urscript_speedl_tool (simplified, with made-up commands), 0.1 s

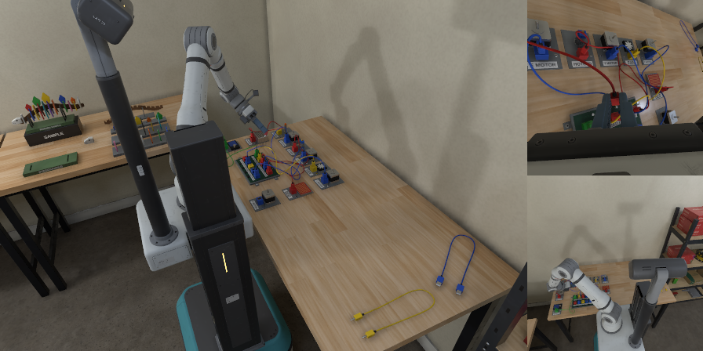R -55 765 1367, 64 68 -36, 15 -57 -81, 12. Base. Camera 910, -4 60 80, 100 7 0

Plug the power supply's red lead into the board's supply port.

speedl(in_tool([-0.133, 0.048, -0.109, -0.02, 0.26, 1.09]), a=5)
rq_move(255)
set_base([0.000, 0.000, 0.00])
